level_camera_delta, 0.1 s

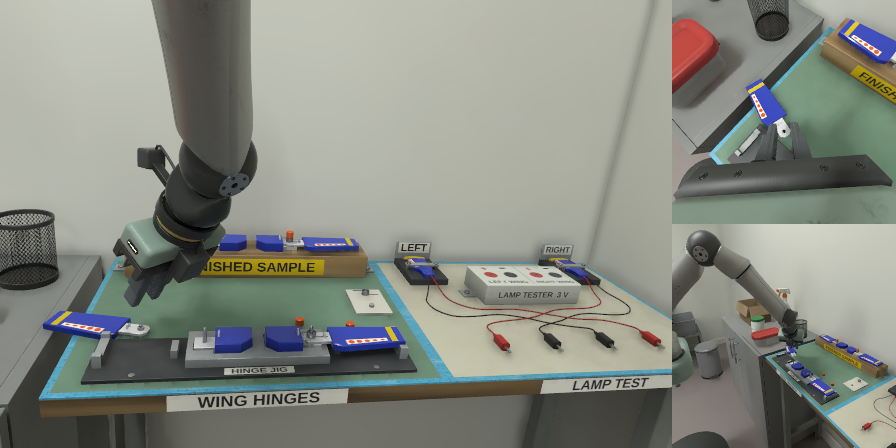R -212 294 586, -46 83 30, 55 1 83, 18. Base. Camera 356, 3 30 95, 100 -9 0

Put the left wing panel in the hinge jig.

R495508501500485500500
